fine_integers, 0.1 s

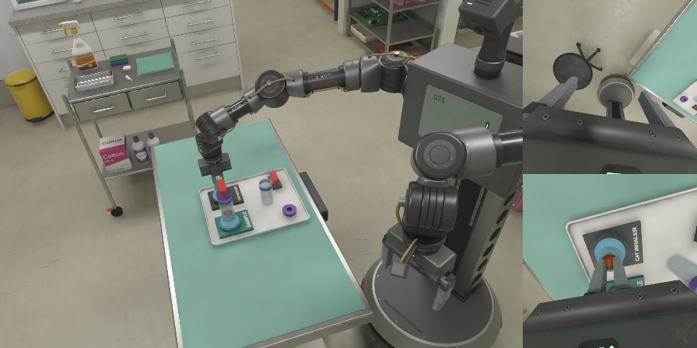R 557 -620 85, 0 0 -100, -93 36 0, 13. L 590 228 437, 0 0 -100, 0 -100 0, 110. Base. Camera 1049 476 1154, -40 -64 -66, -80 59 -9
55712,-62032,8525,17784,-25880,-41,1293,59014,22752,43655,-31415,14,12,11000,0,0,0

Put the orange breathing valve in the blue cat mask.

55676,-61957,8502,17789,-25876,-39,2593,59020,22767,43648,-31417,12,11,11000,3,0,3
